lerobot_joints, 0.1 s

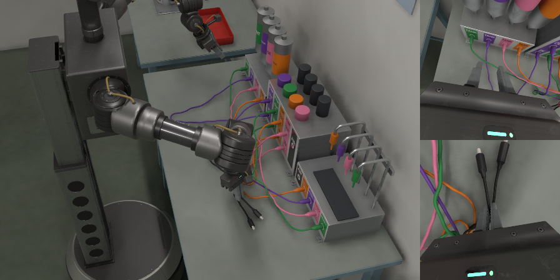R joints 86 37 -120 111 -68 -24 42, 457 -318 34, 11 -18 -98, -85 -53 0, 5. L joints 111 45 -124 128 -59 -33 -13, 538 299 220, 57 0 -82, 0 -100 0, 34. Torso joints 786. Base. Camera 111 -1380 1420, 16 69 -70, 97 -23 -1
{"right_j1.pos": 85.8, "right_j2.pos": 36.8, "right_j3.pos": -120.3, "right_j4.pos": 110.7, "right_j5.pos": -68.4, "right_j6.pos": -23.7, "right_j7.pos": 41.5, "right_grip.pos": 5, "left_j1.pos": 111.5, "left_j2.pos": 45.1, "left_j3.pos": -124.0, "left_j4.pos": 128.0, "left_j5.pos": -58.8, "left_j6.pos": -33.2, "left_j7.pos": -13.5, "left_grip.pos": 31, "t1.pos": 786.3, "forward.pos": 0.0, "left.pos": 0.0, "turn_left.pos": 0.0}

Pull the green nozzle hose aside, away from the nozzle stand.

{"right_j1.pos": 85.8, "right_j2.pos": 36.8, "right_j3.pos": -120.2, "right_j4.pos": 110.6, "right_j5.pos": -68.3, "right_j6.pos": -23.7, "right_j7.pos": 41.4, "right_grip.pos": 5, "left_j1.pos": 111.5, "left_j2.pos": 45.2, "left_j3.pos": -124.0, "left_j4.pos": 128.0, "left_j5.pos": -58.8, "left_j6.pos": -33.2, "left_j7.pos": -13.5, "left_grip.pos": 31, "t1.pos": 786.3, "forward.pos": 0.0, "left.pos": 0.0, "turn_left.pos": 0.0}
